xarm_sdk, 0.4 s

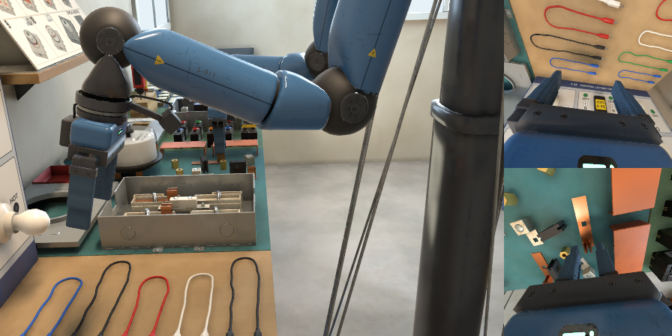R 394 -415 49, 0 0 -100, -1 -100 0, 31. L 525 305 203, 24 5 -97, -1 100 5, 94. Base. Camera 303 926 475, 0 -94 -35, -100 1 -3
right.set_servo_cartesian([393.5, -414.7, 48.8, 179.9, 0.1, -0.8])
right.set_gripper_position(278)
left.set_servo_cartesian([525.4, 305.4, 202.6, 177.1, 13.9, 179.7])
left.set_gripper_position(850)
base.move(0.0, 0.0, 0.0)

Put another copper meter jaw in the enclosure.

right.set_servo_cartesian([394.0, -414.4, 28.0, 179.9, 0.1, -0.6])
left.set_servo_cartesian([525.5, 305.2, 202.6, 177.1, 13.9, 179.7])
base.move(-0.1, -0.2, 0.0)
